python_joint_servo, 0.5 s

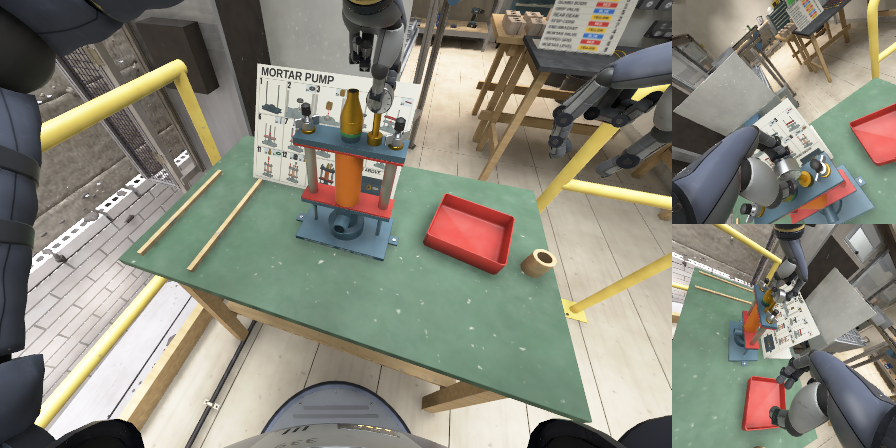R joints 127 80 -81 121 112 -88 14, 377 -292 1088, -1 0 -100, 83 56 -1, 31, tips 15 24 124, 24 70 126, 7 70 125, -10 41 66, -21 39 59. L joints 118 12 -83 89 85 -85 62, 515 -66 1094, 0 -1 -100, -95 30 0, 17, tips 14 -29 124, 24 -62 125, 6 -61 125, -10 -43 56, -22 -42 51. Torso joints 556. Base. Camera 127 0 1263, 64 0 -77, 0 -100 0
right.servo_j([2.211, 1.403, -1.418, 2.108, 1.963, -1.542, 0.247])
right.gripper.move(0.031)
right.move_thumb(0.015, 0.024, 0.124)
right.move_index(0.024, 0.070, 0.126)
right.move_middle(0.007, 0.070, 0.125)
right.move_ring(-0.010, 0.041, 0.066)
right.move_little(-0.021, 0.039, 0.059)
left.servo_j([2.068, 0.214, -1.456, 1.548, 1.490, -1.475, 1.080])
left.gripper.move(0.017)
left.move_thumb(0.014, -0.029, 0.124)
left.move_index(0.024, -0.062, 0.125)
left.move_middle(0.006, -0.061, 0.125)
left.move_ring(-0.010, -0.043, 0.056)
left.move_little(-0.022, -0.042, 0.051)
torso.move(0.556)
base.move(0.000, 0.000, 0.000)

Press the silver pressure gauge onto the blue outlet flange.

right.servo_j([2.210, 1.399, -1.418, 2.107, 1.962, -1.542, 0.250])
right.gripper.move(0.032)
left.servo_j([2.101, 0.235, -1.394, 1.469, 1.544, -1.519, 0.946])
left.gripper.move(0.035)
left.move_thumb(0.015, -0.022, 0.124)
left.move_index(0.023, -0.072, 0.125)
left.move_middle(0.006, -0.072, 0.125)
left.move_ring(-0.010, -0.039, 0.062)
left.move_little(-0.021, -0.039, 0.058)
